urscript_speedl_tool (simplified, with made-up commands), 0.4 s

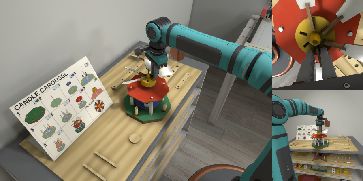R 88 618 746, -2 100 -1, -45 0 89, 14. Base. Camera 834, 0 70 72, 100 0 0

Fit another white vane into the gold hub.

speedl(in_tool([-0.056, 0.094, -0.079, 0.00, 0.00, 0.20]), a=5)
rq_move(223)
set_base([0.000, 0.000, 0.000])
